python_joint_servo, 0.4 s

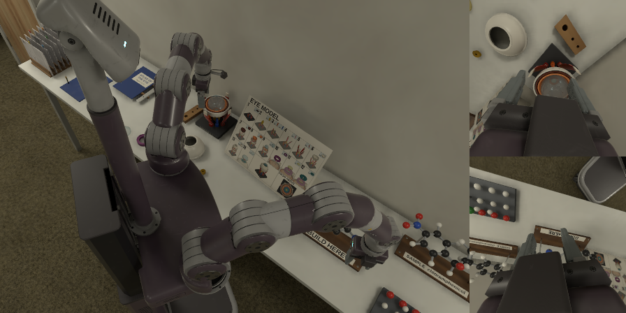R joints 12 43 19 77 0 41 113, 522 -285 231, 1 0 -100, -82 58 0, 52. L joints 59 49 23 67 0 42 92, 308 605 189, -1 -1 -100, 48 87 -1, 87. Torso joints 831. Base. Camera -13 -494 1275, 25 55 -80, 93 -36 4
right.servo_j([0.211, 0.744, 0.334, 1.341, 0.008, 0.714, 1.966])
right.gripper.move(0.052)
left.servo_j([1.033, 0.855, 0.403, 1.166, -0.008, 0.727, 1.608])
left.gripper.move(0.087)
torso.move(0.831)
base.move(0.000, 0.000, 0.000)

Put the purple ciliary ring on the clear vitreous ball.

right.servo_j([0.210, 0.746, 0.334, 1.339, 0.008, 0.715, 1.967])
left.servo_j([1.214, 0.811, 0.515, 1.286, -0.008, 0.541, 1.388])
left.gripper.move(0.084)
